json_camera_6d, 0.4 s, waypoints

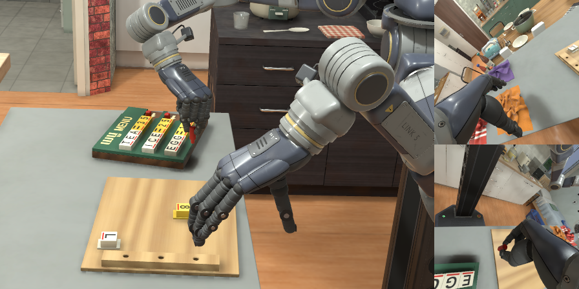R -50 -35 1515, -4 91 40, 81 27 -52, 2, tips 15 34 124, 16 57 126, 7 45 62, -10 43 56, -22 42 51. L 34 102 910, -5 91 42, 99 -1 15, 96, tips 15 12 123, 21 -106 124, 4 -106 125, -13 -107 122, -28 -104 102. Base. Camera 716, 5 -91 -41
{"right": {"position": [-0.050, -0.035, 1.515], "rotation": [0.584, -0.308, 0.751, 0.811, 0.265, -0.521], "gripper": 0.002, "thumb": [0.015, 0.034, 0.124], "index": [0.016, 0.057, 0.126], "middle": [0.007, 0.045, 0.062], "ring": [-0.010, 0.043, 0.056], "little": [-0.022, 0.042, 0.051]}, "left": {"position": [0.034, 0.102, 0.910], "rotation": [-0.141, -0.418, 0.898, 0.989, -0.015, 0.148], "gripper": 0.096, "thumb": [0.015, 0.012, 0.123], "index": [0.021, -0.106, 0.124], "middle": [0.004, -0.106, 0.125], "ring": [-0.013, -0.107, 0.122], "little": [-0.028, -0.104, 0.102]}, "base": [0.000, 0.000, 0.000]}

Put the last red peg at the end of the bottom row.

{"right": {"position": [-0.059, -0.087, 1.646], "rotation": [0.355, -0.376, 0.856, 0.934, 0.173, -0.311], "gripper": 0.000, "thumb": [0.016, 0.046, 0.120], "index": [0.018, 0.045, 0.122], "middle": [0.007, 0.045, 0.062], "ring": [-0.010, 0.043, 0.055], "little": [-0.022, 0.042, 0.050]}, "left": {"position": [0.034, 0.102, 0.910], "rotation": [-0.141, -0.418, 0.898, 0.989, -0.015, 0.148], "gripper": 0.096, "thumb": [0.015, 0.012, 0.123], "index": [0.021, -0.106, 0.124], "middle": [0.004, -0.106, 0.125], "ring": [-0.013, -0.107, 0.122], "little": [-0.028, -0.104, 0.102]}, "base": [0.000, 0.000, 0.000]}
